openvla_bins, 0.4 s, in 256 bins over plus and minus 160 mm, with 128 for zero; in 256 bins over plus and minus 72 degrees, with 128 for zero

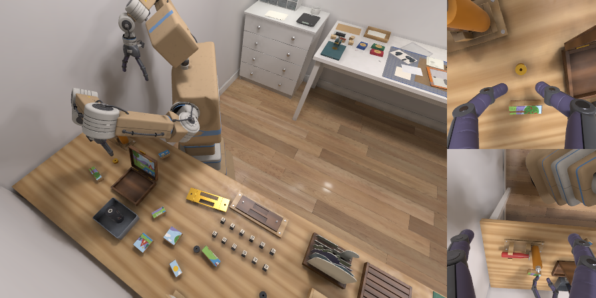R -453 -387 1122, -12 71 69, 88 40 -26, 126, tips 0 -74 146, 0 74 147. L -534 6 1012, -2 58 81, 71 58 -40, 37, tips 0 27 146, 0 -27 146. Base. Camera 945, 3 -58 -81

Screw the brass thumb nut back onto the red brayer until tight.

128 128 128 128 128 128 255 128 128 128 128 128 128 127 147 155 128 123 122 76 128 128 128 128 128 128 128 128 128
